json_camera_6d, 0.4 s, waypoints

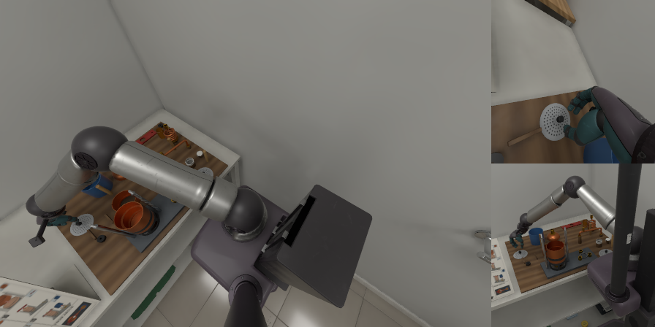R -708 231 683, -1 42 91, -99 9 -5, 29, tips 15 25 124, 24 69 125, 6 69 125, -10 40 66, -21 39 59. Base. Camera 1547, 0 -51 -86
{"arm": {"position": [-0.708, 0.231, 0.683], "rotation": [0.105, 0.901, -0.421, -0.994, 0.091, -0.053], "gripper": 0.029, "thumb": [0.015, 0.025, 0.124], "index": [0.024, 0.069, 0.125], "middle": [0.006, 0.069, 0.125], "ring": [-0.010, 0.040, 0.066], "little": [-0.021, 0.039, 0.059]}, "base": [0.000, 0.000, 0.000]}

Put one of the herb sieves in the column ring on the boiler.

{"arm": {"position": [-0.712, 0.240, 0.697], "rotation": [0.119, 0.900, -0.419, -0.993, 0.101, -0.065], "gripper": 0.031, "thumb": [0.015, 0.023, 0.124], "index": [0.024, 0.070, 0.125], "middle": [0.006, 0.070, 0.125], "ring": [-0.010, 0.040, 0.066], "little": [-0.021, 0.039, 0.060]}, "base": [0.000, 0.000, 0.000]}
